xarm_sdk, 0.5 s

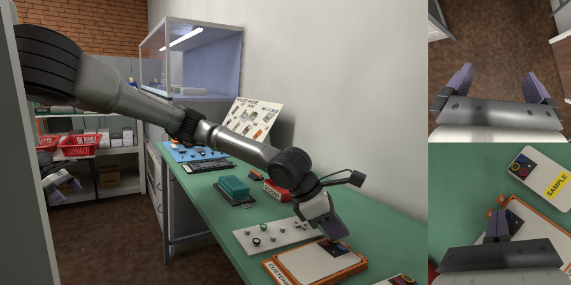R 178 -778 899, -12 -66 -74, -98 18 0, 0. L 435 157 728, 5 -62 -78, -99 -14 4, 94. Base. Camera -291 -581 1208, 95 17 -27, 19 -98 3
right.set_servo_cartesian([178.1, -777.7, 898.6, -180.0, -42.0, -100.2])
right.set_gripper_position(0)
left.set_servo_cartesian([435.2, 156.8, 728.0, 176.8, -38.2, -80.1])
left.set_gripper_position(850)
base.move(0.0, 0.0, 0.0)

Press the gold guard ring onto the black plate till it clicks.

right.set_servo_cartesian([178.4, -775.8, 888.1, -180.0, -41.9, -100.2])
base.move(0.1, -0.1, 0.0)
